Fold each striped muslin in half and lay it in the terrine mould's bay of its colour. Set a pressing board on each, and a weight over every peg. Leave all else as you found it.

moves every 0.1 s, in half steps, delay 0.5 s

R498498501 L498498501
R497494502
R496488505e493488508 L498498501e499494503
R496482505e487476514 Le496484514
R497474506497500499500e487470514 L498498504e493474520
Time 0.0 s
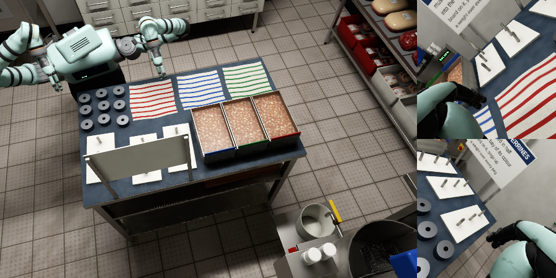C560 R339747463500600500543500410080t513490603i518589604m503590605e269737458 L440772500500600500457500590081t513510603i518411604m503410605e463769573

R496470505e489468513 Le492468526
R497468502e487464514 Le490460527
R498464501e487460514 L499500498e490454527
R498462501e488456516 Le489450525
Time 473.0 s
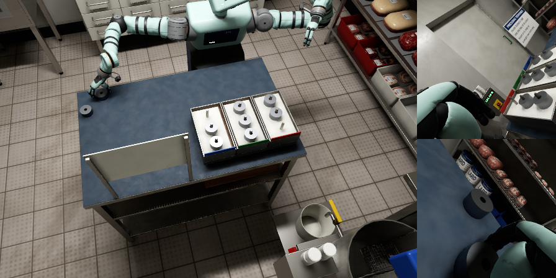C560 R366801488500600500412500452056t513505604i518574606m504574605e383765574 L608739512487590458529544585024t512479605i518443605m504443605e648767588

Rt502532493i499479496m500488498
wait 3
R501492502
R503488501
R505482501
R510474501
R517468497
R526462492500498500500
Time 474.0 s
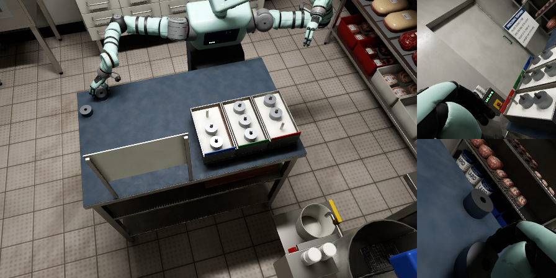C560 R366801488500600500412500452048t512509605i517569605m503569605e383765574 L608739512487590458528544585024t512479605i518443605m504443605e648767588

R539460484
R550462478500496500500e499484466
R561468474
R568470470500496500500
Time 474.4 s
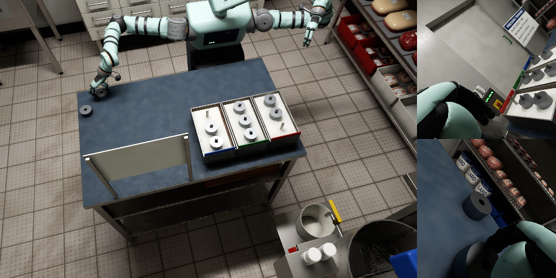C560 R367798487500600500412500452048t512509605i517569605m503569605e383764573 L608739512487590458529544585024t512479605i518443605m504443605e648767588

R575472466500494500500
R576472463499494498500
R576472463499494498500
R577472465498494501500
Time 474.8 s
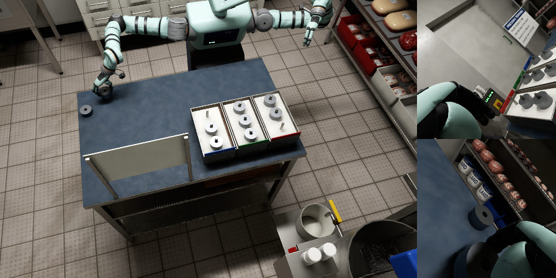C560 R375792484500600500413500450048t512509605i517569605m503569605e383761569 L608739512487590458529544585024t512479605i518443605m504443605e648767588

R577472465500494500500
R577470465500494500500
R578472467500492500500
R578472467499492498500
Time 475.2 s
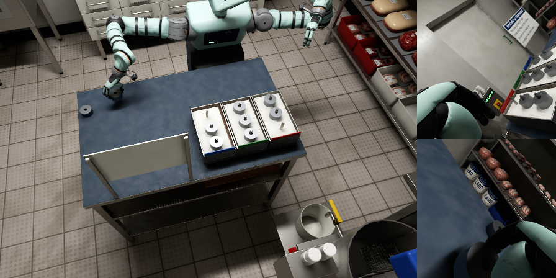C560 R393786475500600500415500447048t512509605i517569605m503569605e385752555 L608739512487590458528544585024t512479605i518443605m504443605e648767588

R579474468497492499500
R580474470497490499500
R580476475500490500500e542470448
R581476476500488500500
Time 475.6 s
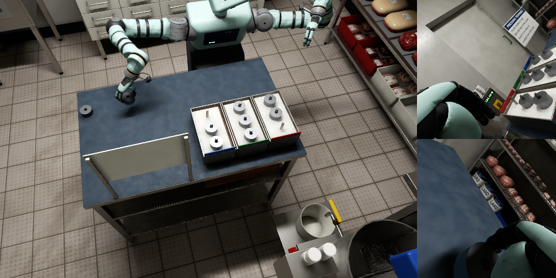C560 R410781466500600500418500443048t512509605i517569605m503569605e390746542 L608739512487590458528544585024t512479605i518443605m504443605e648767588

R582474478499486498500
R580476479499486498500
R580476479500486500500
R583476480500486500500
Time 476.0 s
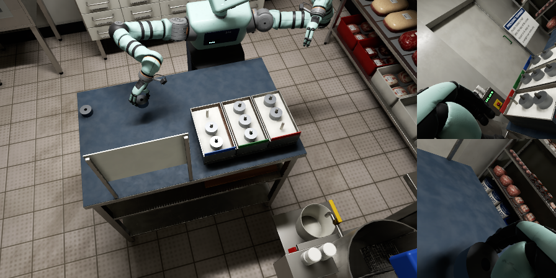C560 R428777459500600500422500437048t512509605i517569605m503569605e398740530 L608739512487590458528544585024t512479605i518443605m504443605e648767588

R583478480499486498500
R580478479497488499500
R577480481497488499500
R573482486499488498500
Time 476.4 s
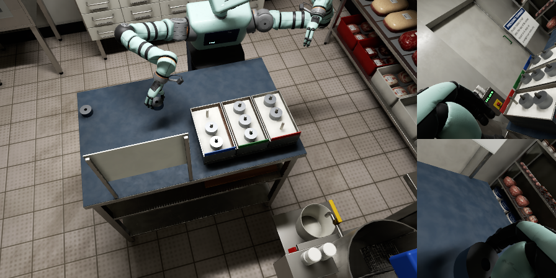C560 R446773453500600500429500430048t512509605i517569605m503569605e409735520 L608739512487590458528544585024t512479605i518443605m504443605e648767588

R567484492500488500500
R562488495500490500500
R556492498499492498500
R550496503499494498500t501532492m501490498
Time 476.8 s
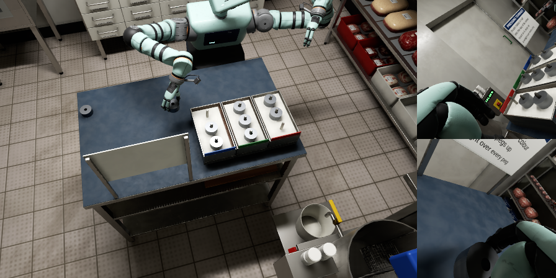C560 R465770448500600500436500423048t512509605i517569605m503569605e421731511 L608740512487590458528544585024t512479605i518443605m504443605e648767588

R547496505500494500500
R545496506500494500500
R542496506499494498500
R537498504499494498500
